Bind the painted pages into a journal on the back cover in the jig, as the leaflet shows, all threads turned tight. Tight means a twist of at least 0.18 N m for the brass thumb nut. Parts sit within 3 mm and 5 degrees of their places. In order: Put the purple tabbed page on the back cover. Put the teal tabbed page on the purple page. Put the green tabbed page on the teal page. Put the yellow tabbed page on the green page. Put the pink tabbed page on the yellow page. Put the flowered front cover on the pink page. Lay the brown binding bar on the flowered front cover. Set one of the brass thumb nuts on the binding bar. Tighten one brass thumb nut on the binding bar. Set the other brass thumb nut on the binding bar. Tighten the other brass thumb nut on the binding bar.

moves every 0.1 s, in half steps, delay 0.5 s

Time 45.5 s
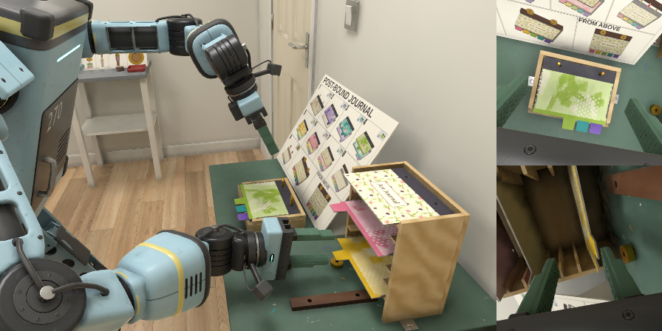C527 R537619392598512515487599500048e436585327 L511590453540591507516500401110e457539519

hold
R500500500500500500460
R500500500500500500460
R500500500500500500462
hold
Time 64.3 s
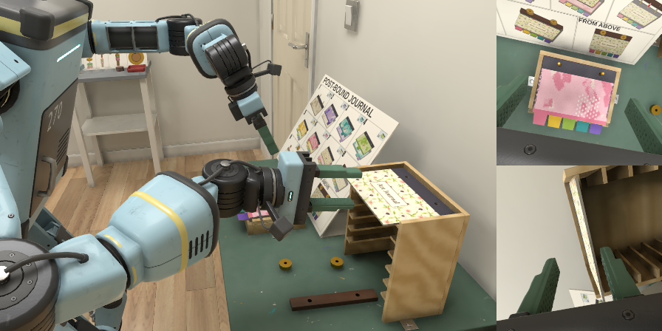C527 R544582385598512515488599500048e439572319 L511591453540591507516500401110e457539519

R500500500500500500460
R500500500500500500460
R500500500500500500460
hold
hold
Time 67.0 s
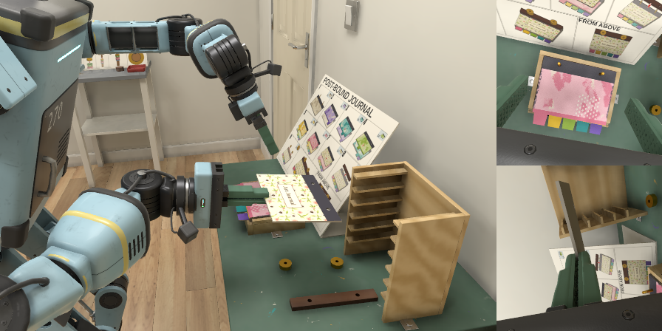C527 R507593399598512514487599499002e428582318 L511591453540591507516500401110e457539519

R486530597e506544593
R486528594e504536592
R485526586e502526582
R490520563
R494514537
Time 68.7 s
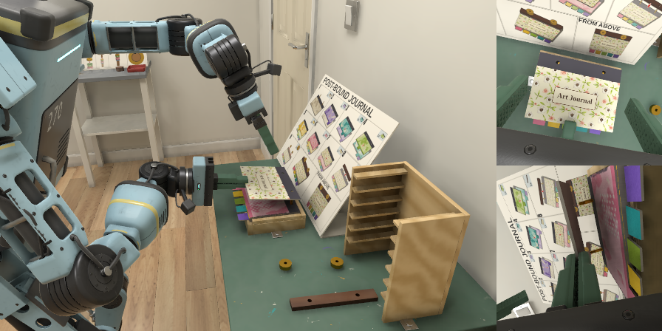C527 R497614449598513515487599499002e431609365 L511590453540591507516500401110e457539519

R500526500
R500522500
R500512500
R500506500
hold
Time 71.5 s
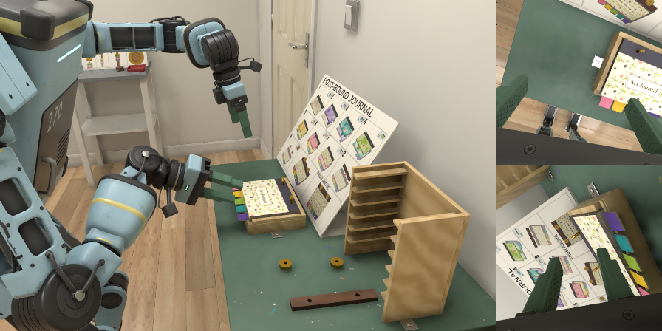C527 R493613432589543512455584530040e425609353 L493595488519598503530497405110e443543552

R562514418520544550500 L472506531499494507500
R560512417517548550500 L488504513
R562512416513550549500 L497502503500500503500
R556510422505546545500 L500500500
R554508425503544542500
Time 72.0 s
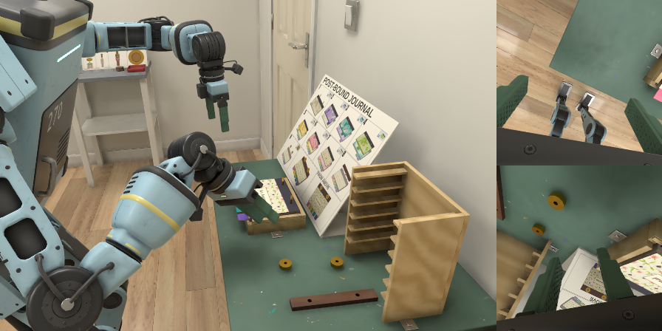C527 R510616409561579508439541568040e432604350 L475600509504600500540499408110e426545569

R544506438501538535500
R535506451497532527500
R521506470497520516500
R509506487498508506500
hold
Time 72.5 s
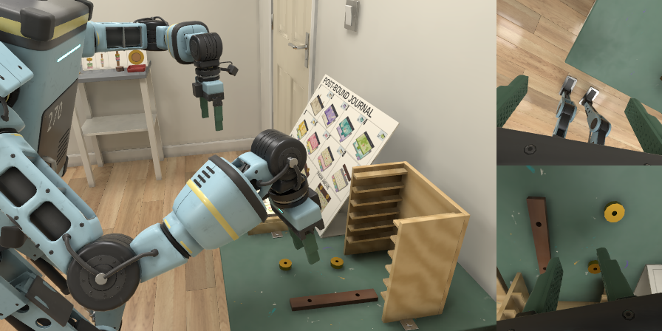C527 R527620387522598502466505594040e449595357 L472600513500600500542500409110e422545572

L500500500
R500500500500500500500
hold
R500500500
R500508500
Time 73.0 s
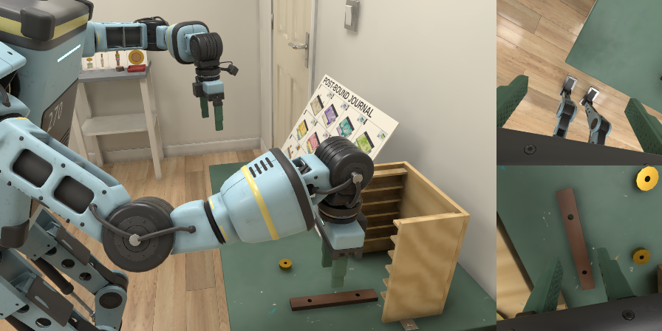C527 R534621376500600500488500599040e460584361 L472600513500600500542500409110e422545572

R501520499
R501538499500502500500
R501552499
R501554499
R501546499
R501530499
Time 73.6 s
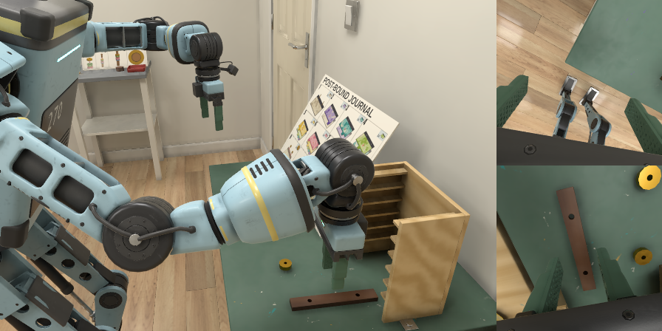C527 R534622376500600500488500599040e460584361 L472600513500600500542500409110e422545572

R500516500
R500506500
hold
hold
R500500500500502500460
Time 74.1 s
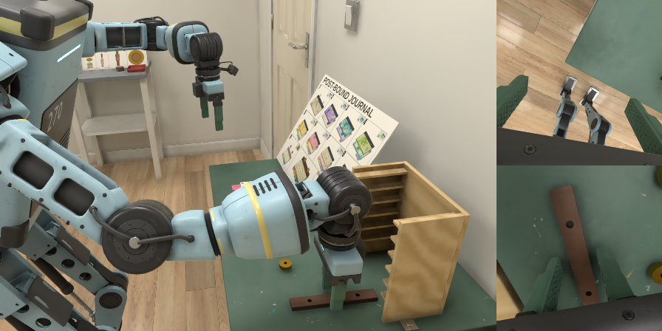C527 R535635376500600500489500599040e459586363 L472600513500600500542500409110e422545572

hold
R500500500500500500500
hold
hold
hold
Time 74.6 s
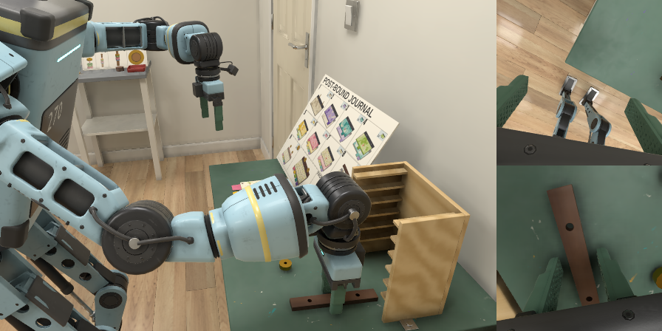C527 R535636376500600500489500599038e459587363 L472600513500600500542500409110e422545572

R499492501
R493482499
R477472496
R459464495
R451458504500508500500
R454454521501516501500
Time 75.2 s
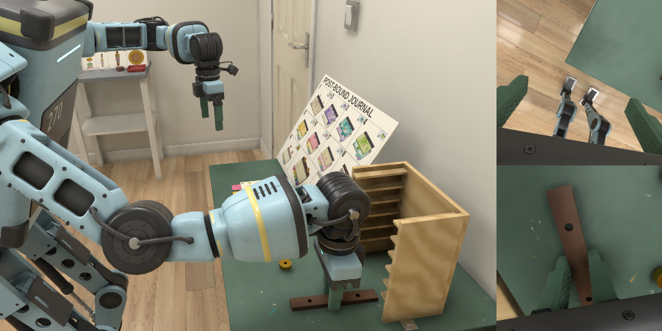C527 R535636376500600500490500599021e459587363 L472600513500600500542500409110e422545572

R467452549500530503500e495510517
R480452576499546501500e513494522
R487458593499554501500e523478513
R487464596501556501500e528470511
R489474600503558500500e526478528
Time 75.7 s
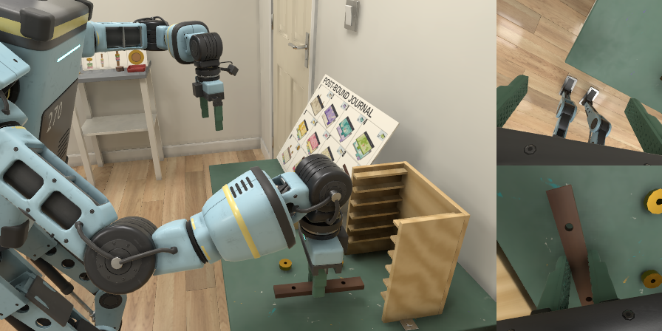C527 R526627376501600500494500600021e454591359 L472600513500600500542500409110e422545572

R489486605501558499500e521488548
R488498610500558500500e515496564
R489500605500558500500e510498573
R489502605500558500500e507494573
R489500605501558499500e509488572
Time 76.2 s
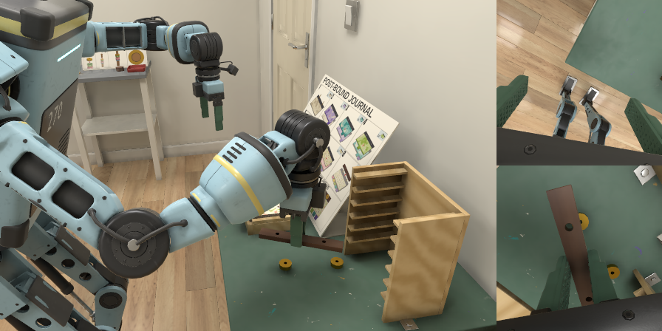C527 R521616398500600500537500593021e457589362 L472600513500600500542500409110e422545572

R488500607501558499500e502488579
R489502603500556500500e497488585
R490502593500550500500
R492502576501542499500
R496504547501526499500
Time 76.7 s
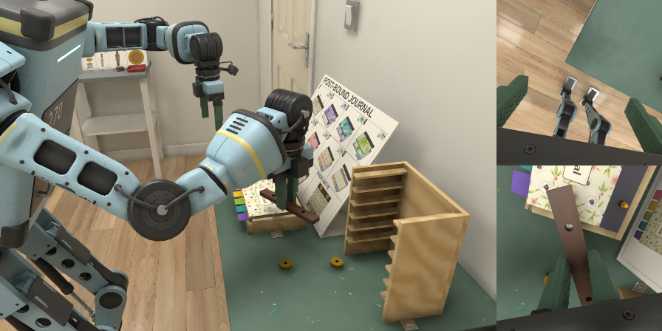C527 R518615427500600500580501560021e461586379 L472600513500600500542500409110e422545572

R498506520500512500500
R500504506
hold
hold
hold
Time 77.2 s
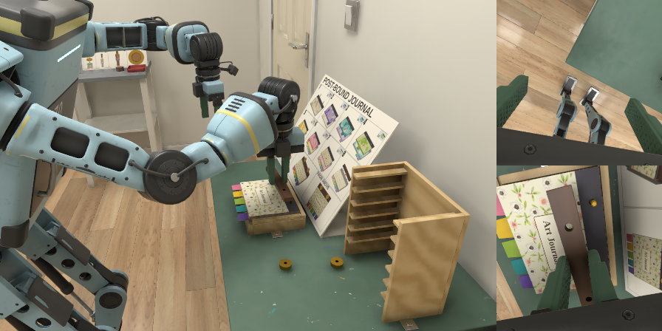C527 R515615451500600500598500518021e460583400 L472600513500600500542500409110e422545572

R499502499
hold
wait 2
R504500501
R511502502
R519504506501500499500
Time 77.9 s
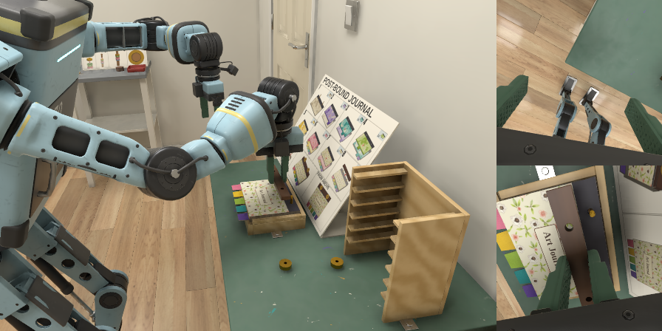C527 R515616452500600500599500515021e460582403 L472600513500600500542500409110e422545572

R523504507
R522506506
R517506505
R510508504
R504510501499502499500
R501516499
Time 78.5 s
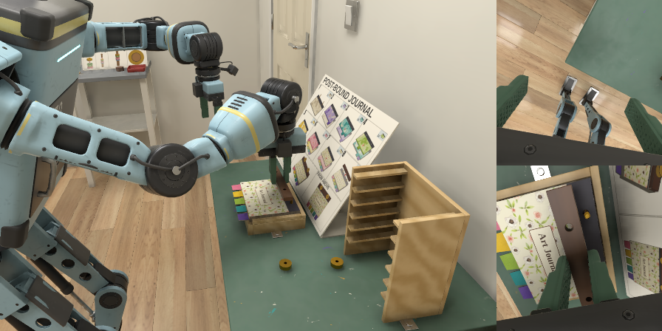C527 R517617453500600500599500515021e461581404 L472600513500600500542500409110e422545572

R500518500
R499522499
R500522500
R500518500
R500508500
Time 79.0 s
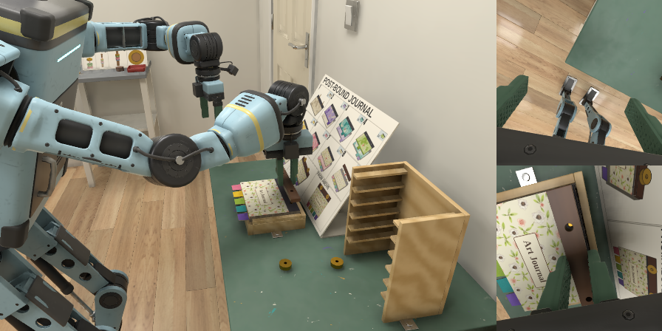C527 R521619454500600500599500515021e462577406 L472600513500600500542500409110e422545572

hold
hold
R500500500
hold
R500500500500500500515
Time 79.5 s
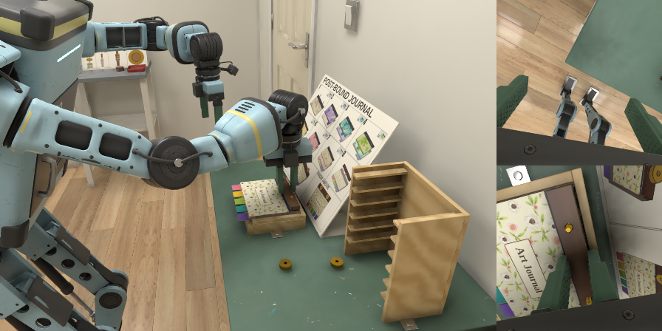C527 R521624454500600500599500514021e461579406 L472600513500600500542500409110e422545572

hold
hold
hold
hold
hold
R500490500
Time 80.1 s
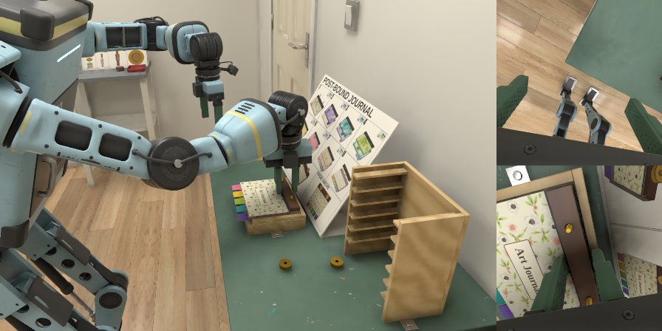C527 R521625454500600500599500514035e461579406 L472600513500600500542500409110e422545572

R500478500500498500508
R500462494500492500500
R496454483500480500500
R494460462500456500500
R490474443500432500500e510514434
R487486430500418503500e509516420
R487492424500410503500e508514416
R488504423499406501500e511500400
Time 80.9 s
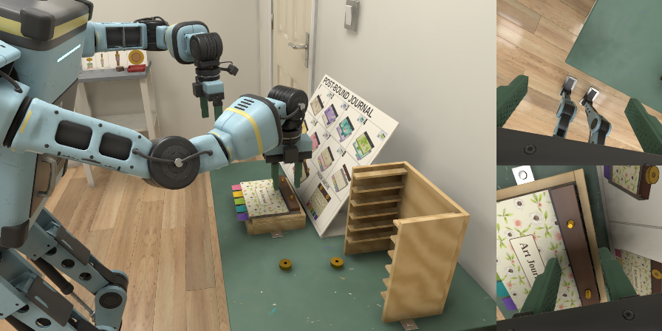C527 R521620453501600500599499517044e461578405 L472600513500600500542500409110e422545572

R493512424500406500500e519474383
R495520421500406503500e513468386
R494526420500406503500e499480405
R494526422500408503500e488490420
R495526424501408501500
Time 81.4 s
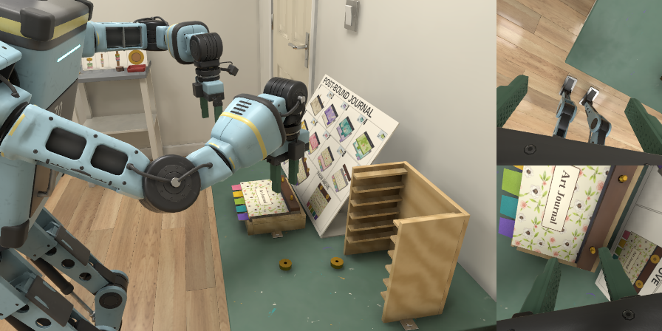C527 R518613438501600500570499572044e464582388 L472601513500600500542500409110e422545572

R495528424501408501500
R497524428500412500500
R498520442499428501500
R498516460499450501500
R499510480500474500500
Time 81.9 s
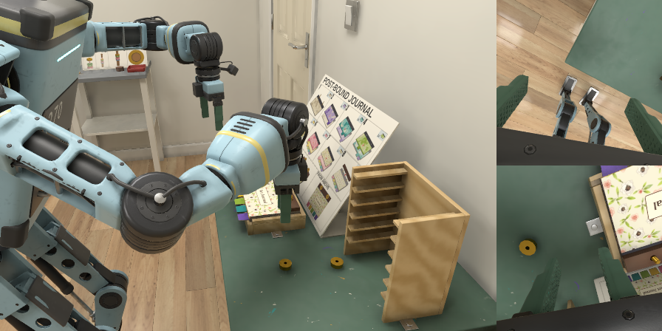C527 R517618417501600500489500599044e465577361 L472600513500600500542500409110e422545572

R500504494500492500500
R501502499
R500502500
R500500500
hold
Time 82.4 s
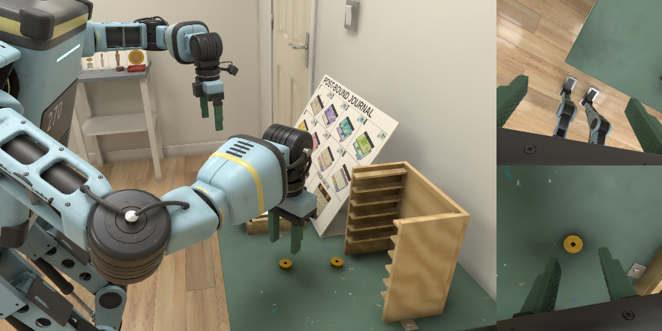C527 R516625400500600500427500568044e460575346 L472600513500600500542500409110e422545572

R500500500
R501508499500502500500
R501518499500504500500
R501532499500508500500
R501540499500508500500
R500536497
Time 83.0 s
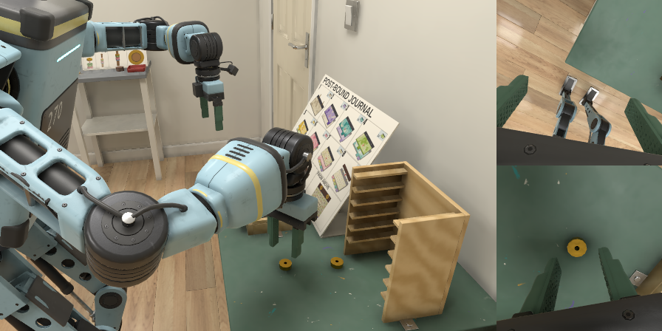C527 R516625399500600500424500565044e460575346 L472600513500600500542500409110e422545572

R500528500
R500520500
R500510500
hold
hold
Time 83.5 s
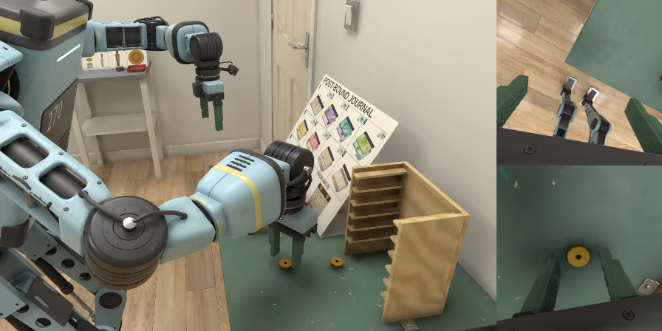C527 R516632399499600500428500569044e459577347 L472600513500600500542500409110e422545572

R500500500500500500474
hold
hold
hold
hold
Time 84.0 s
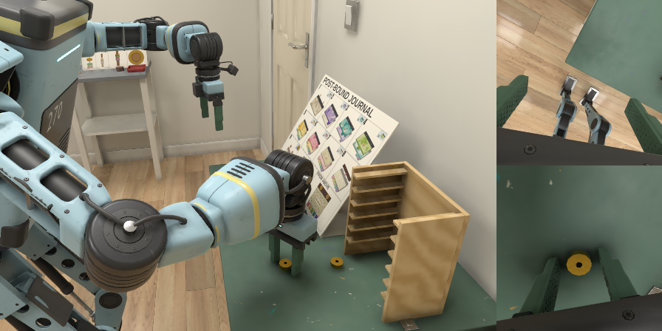C527 R516636399500600500428500569044e458579347 L472600513500600500542500409110e422545572

hold
R500488500
R500474503500500500490
R500454506501492499500
R501442508500478500500
R502444518500454500500e521468503
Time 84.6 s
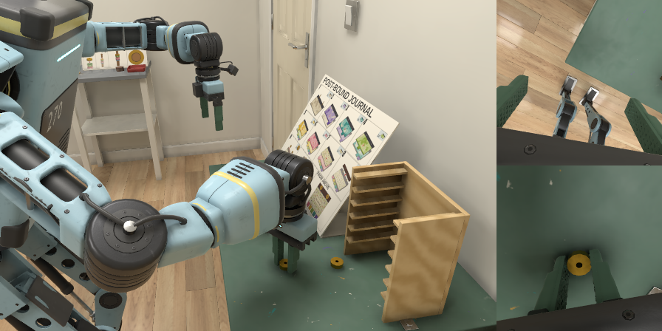C527 R516636399500600500428500569024e458579347 L472600513500600500542500409110e422545572

R503454532500432500500
R502462540500418500500
R504466541499412501500
R505466542500408500500
R503466542501408501500
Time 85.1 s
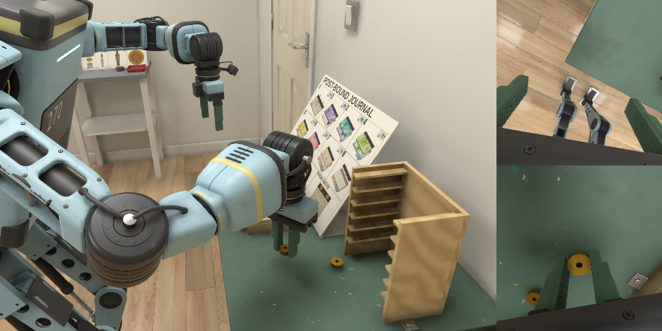C527 R516625400500600500420500560024e460576346 L472600513500600500542500409110e422545572

R503474545501408501500
R504482547500408500500
R503492551500408500500
R505498555501408499500
R505504555501408499500
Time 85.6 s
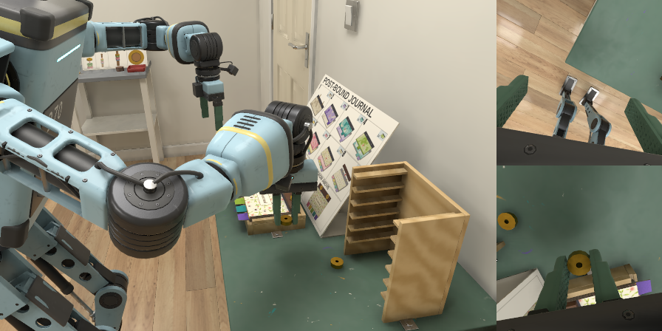C527 R517615411500600500401500485024e466568352 L472600513500600500542500409110e422545572

R505504552500408500500e515482543
R505504552500408500500e514482545
R505504552501410501500e510484546
R504504547500422500500
R502506537501438499500
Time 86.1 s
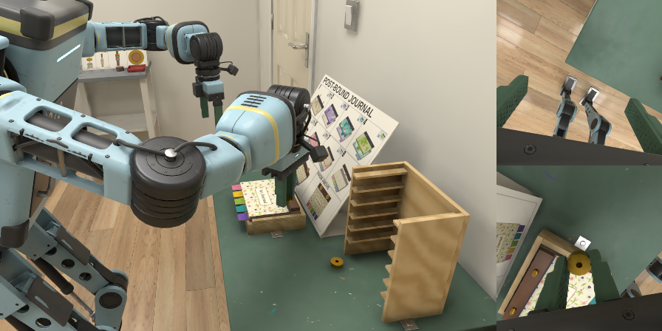C527 R518612425500600500448500415024e471564362 L472600513500600500542500409110e422545572

R501506523501460499500
R501506508500484500500
R500504503500496500500
R500504500
R500502500
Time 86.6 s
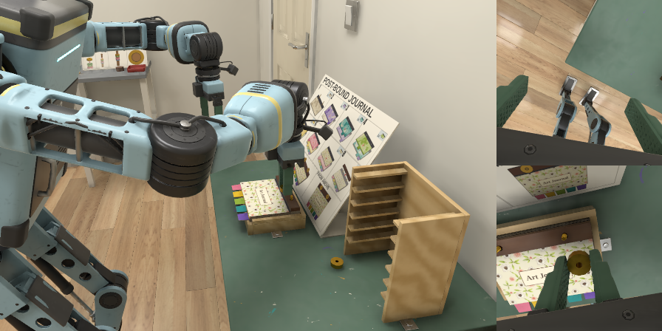C527 R519613437500600500518500402024e474560374 L472600513500600500542500409110e422545572

hold
hold
R504502501500498500500
R509504502
R514508505501500501500
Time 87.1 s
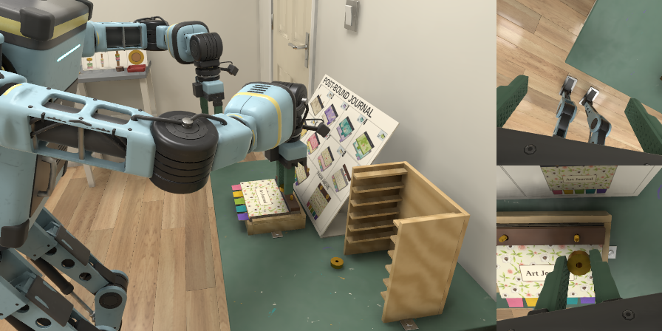C527 R519615440500600500536500407024e474560377 L472600513500600500542500409110e422545572

R519510506
R516512506
R510512504
R501512501
R499512499
R499512499
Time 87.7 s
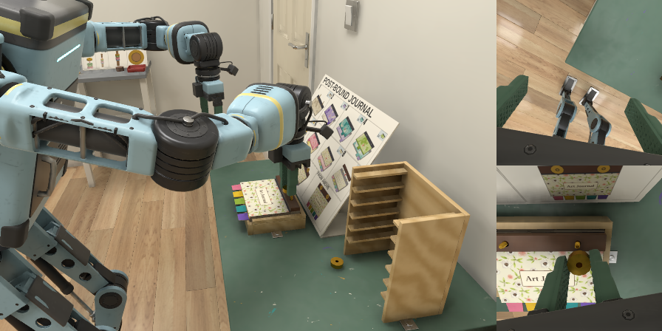C527 R521616441500600500537500407024e474560379 L472600513500600500542500409110e422545572

R500512500
R500510500499500501500
R500506500
hold
hold
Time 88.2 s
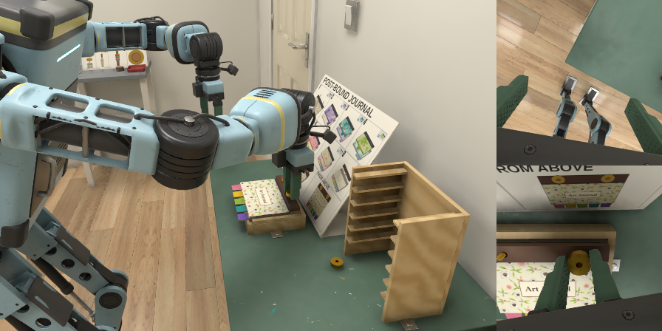C527 R523620442500600501537501407024e474561382 L472600513500600500542500409110e422545572

R500504500500546500500
R500504500500592500500
R500504500499610501500
R500504500499614501500e499508504
R500502500499614501500
R500502500497612500500
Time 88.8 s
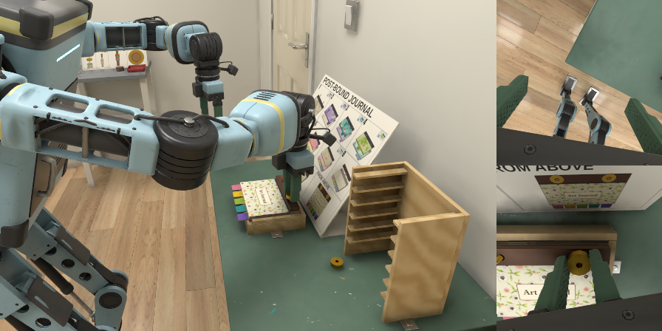C527 R523621442500600500537500407024e474561382 L472600513500600500542500409110e422545572

R500502500497612500500
R500502500499614501500
R500502500499612501500
R500502500499612501500
R500502500499612501500e495508506
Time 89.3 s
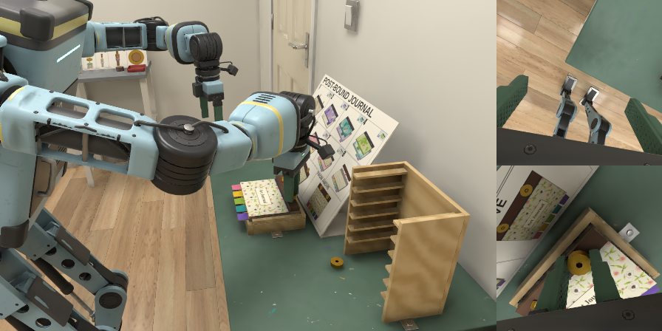C527 R523621442499600501445500416024e473564383 L472600513500600500542500409110e422545572

R500502500499612501500
R500502500499612501500
R500502500499612501500
R500502500499612501500
R500502500499612501500
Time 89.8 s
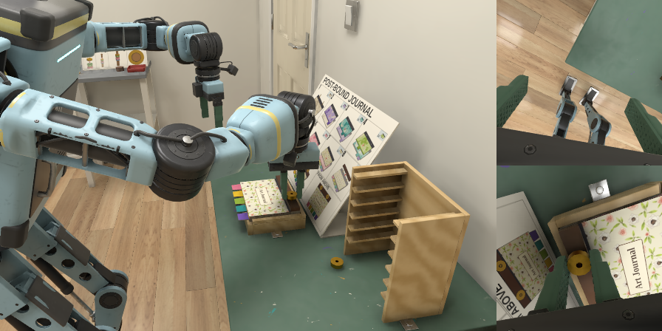C527 R523621442500600501400500506024e471568384 L472600513500600500542500409110e422545572

R500502500500612500500e495512506
R499502501500610500500
R500502500499612501500
R500502500499612501500
R500502500500610500500
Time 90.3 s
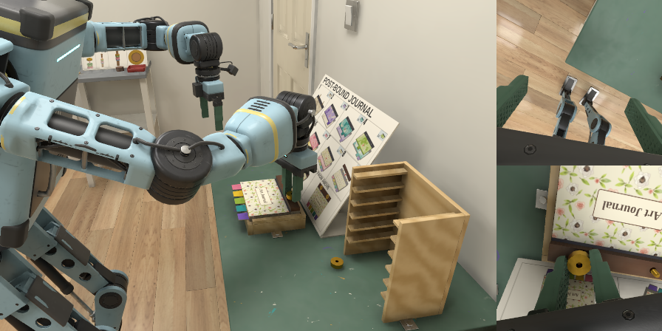C527 R523621442499600500455500589024e470571386 L472600513500600500542500409110e422545572

R500502500500610500500e492512512
R500502500499610501500
R500502500499612501500
R499502501499612501500
R499502501499604501500
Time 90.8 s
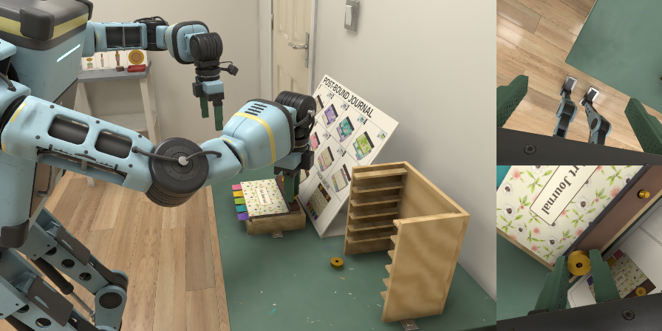C527 R523621441499600500555500583024e467575389 L472600513500600500542500409110e422545572

R499502501499564501500
R500502500500524500500
hold
hold
R500502500499482501510e507494493
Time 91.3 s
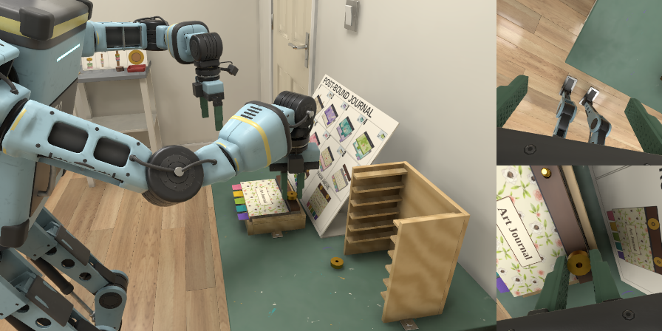C527 R523621441500600501600500494024e464579393 L472600513500600500542500409110e422545572

R500502500499460501508
R500500500501432501500
R500496500503408500500
R500500500501396501500
R500500500500396500500
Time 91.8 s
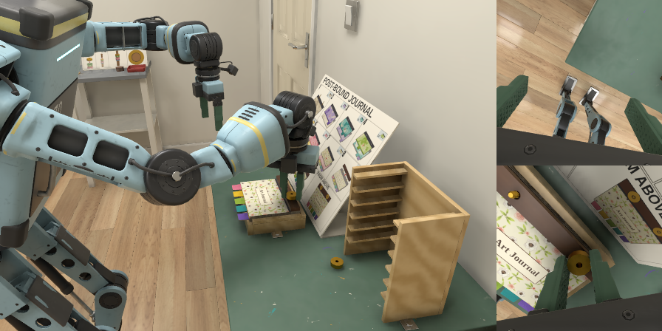C527 R523621441500600501594500466024e463580394 L472600513500600500542500409110e422545572

R500500500500396500500
R500500500501396501500e512482484
R500498500501396501500
R500498500503398500500
R500500500501396501500
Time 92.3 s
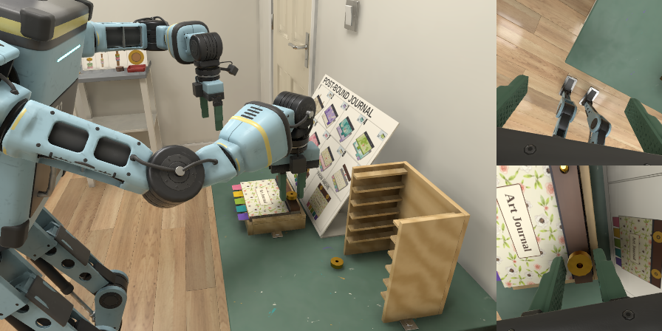C527 R523622442499600500595501531032e466578391 L472600513500600500542500409110e422545572

R501500499500396500500
R500500500500396500500
R500500500501396501500
R500500500501396501500e509482490
R500500500503396500500
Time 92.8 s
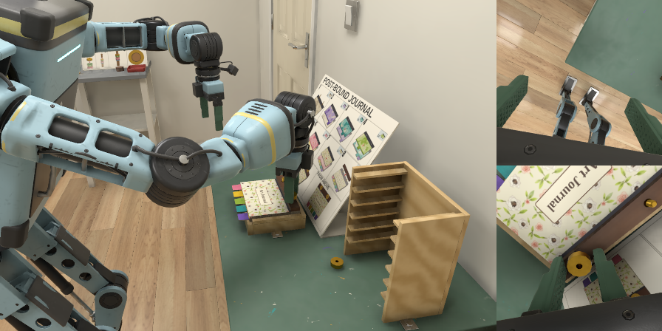C527 R523621442499600500527500596032e468574388 L472600513500600500542500409110e422545572

R500498500503396500500
R499500501500396500500
R500500500500396500500
R501500499500396500500
R499500499503396500500
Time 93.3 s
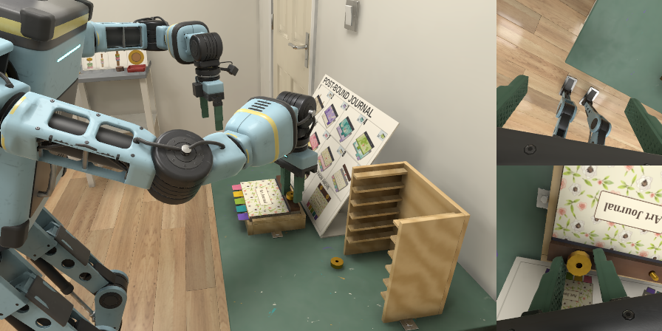C527 R523621442499600500435499576032e470570385 L472600513500600500542500409110e422545572

R500500500503396500500
R500500500500398500500e507482495
R500500500500398500500
R500500500501396501500
R500500500501396501500
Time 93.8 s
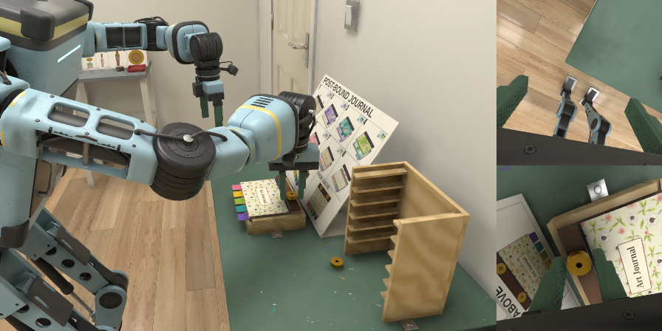C527 R523621441499600500401499489032e472567384 L472600513500600500542500409110e422545572

R500500500501396499500
R500500500501404499500
R500500500500440500500
R501498499500478500500
R500500500
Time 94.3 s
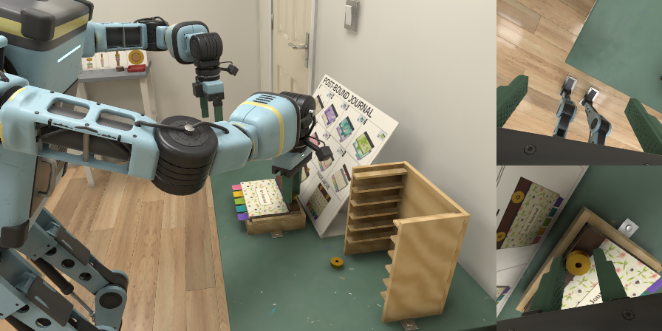C527 R523621441499600500453500411032e473564383 L472600513500600500542500409110e422545572

R500500500501500501490
hold
hold
hold
R500500500500508500500
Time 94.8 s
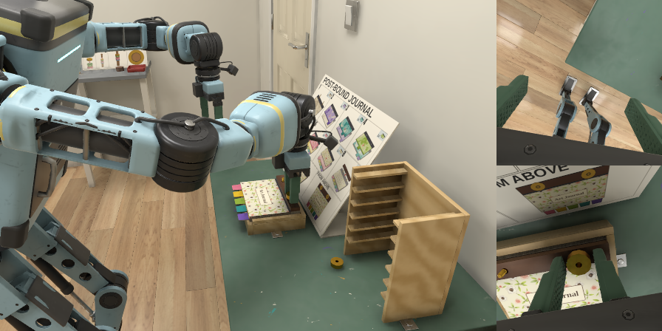C527 R523621441500600500518500402032e474562382 L472600513500600500542500409110e422545572

R500500500499544499497
R500500500499582499500e499502501
R500500500500600500500
R500500500499606501500
R500500500499604501500
